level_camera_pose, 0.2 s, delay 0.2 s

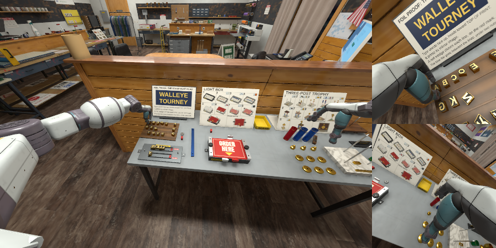R 625 396 411, 0 100 0, 12 0 99, 119, tips 21 -14 152, 30 130 154, 6 130 155. L -295 635 755, 0 100 0, -11 0 -99, 15, tips 21 -33 153, 23 -83 155, 9 -54 93. Base. Head 7 42. Camera 687, 0 67 74, 100 0 0
R656599353500600500512500599119t500500500i500500500m500500500 L426659439500600500489500401015t500500500i500500500m500500500 B500500500 E500500

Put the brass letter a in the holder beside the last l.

L426662439500600500489500401015i500501500
